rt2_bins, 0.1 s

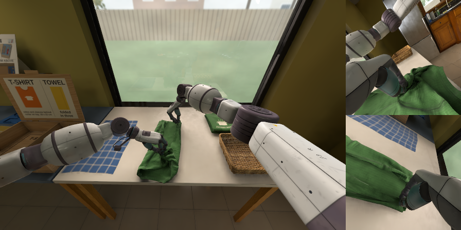R 931 -30 38, -7 -29 -96, 25 92 -29, 0, tips 21 49 154, 28 66 155, 5 61 155. L 636 64 53, 0 -38 -93, -3 93 -38, 0, tips 15 -47 153, 26 -59 153, 5 -62 154. Base. Head 0 35. Camera 233 0 580, 82 0 -57, 0 -100 0

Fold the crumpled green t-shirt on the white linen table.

0 128 128 128 127 128 128 254 128 128 128 128 128 128 128 128 128 128 129 128 128 128 128 255 128 128 128 128 128 128 128 128 128 128 128 128 128 128
